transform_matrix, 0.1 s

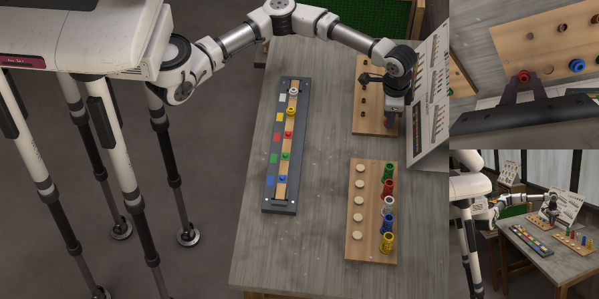R 817 91 916, 0 0 -100, -2 100 0, 28. Base. Camera 683 -1177 2352, -16 60 -78, 98 18 -7
matrix: -1.000 -0.018 -0.002 0.817 -0.018 1.000 0.002 0.091 0.001 0.002 -1.000 0.916; gripper: 0.028
base: 0.000 0.000 0.000

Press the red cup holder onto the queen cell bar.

matrix: -1.000 -0.018 -0.001 0.817 -0.018 1.000 0.002 0.091 0.001 0.002 -1.000 0.916; gripper: 0.009
